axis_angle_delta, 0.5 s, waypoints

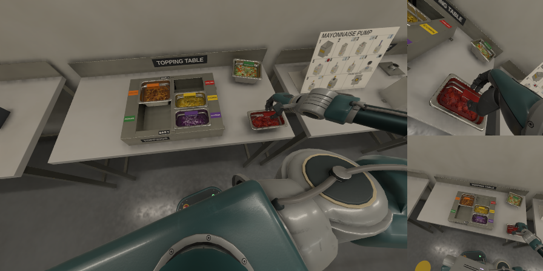R 334 -445 112, 4 0 -100, 96 -27 4, 28, tips 15 25 124, 24 68 125, 6 68 125, -10 40 66, -21 39 59. Base. Camera 108 -29 618, 41 -16 -90, -37 -93 0

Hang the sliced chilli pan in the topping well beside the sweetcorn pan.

position: 0.0 0.0 -1.6; gripper: 1.3; thumb: 0.0 0.6 0.0; index: 0.0 -0.8 0.0; middle: 0.0 -1.1 0.0; ring: 0.0 0.0 0.0; little: 0.1 0.0 0.0
base: 0.0 0.0 0.0
